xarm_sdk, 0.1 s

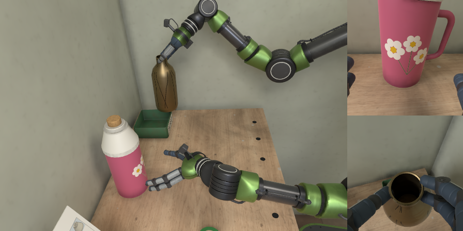R 842 -173 338, 72 -6 -69, -7 -100 1, 35, tips 0 -25 144, 12 28 147, -12 26 147. L 770 191 108, 96 -4 -27, -4 -100 0, 126, tips 0 75 145, 12 -74 146, -12 -74 146. Camera 507 735 686, 28 -79 -54, -96 -26 -11
right.set_servo_cartesian([841.9, -173.2, 337.9, 179.1, -46.1, -3.5])
right.set_gripper_position(235)
right.move_thumb(0.0, -25.0, 144.2)
right.move_index(11.5, 27.8, 147.1)
right.move_middle(-11.5, 26.0, 146.5)
left.set_servo_cartesian([770.0, 190.5, 107.6, 179.1, -74.0, -1.3])
left.set_gripper_position(850)
left.move_thumb(0.0, 75.0, 145.2)
left.move_index(11.5, -74.2, 146.2)
left.move_middle(-11.5, -74.3, 146.0)

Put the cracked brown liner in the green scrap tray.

right.set_servo_cartesian([899.7, -154.7, 328.8, 178.4, -46.2, -0.5])
right.set_gripper_position(137)
right.move_thumb(0.0, 11.6, 125.6)
right.move_index(11.5, -6.2, 133.1)
right.move_middle(-11.5, -6.8, 132.6)
left.set_servo_cartesian([769.9, 190.8, 107.7, 179.2, -74.1, -1.4])
left.move_thumb(0.0, 74.9, 145.3)
left.move_index(11.5, -74.7, 146.3)
left.move_middle(-11.5, -74.9, 146.1)
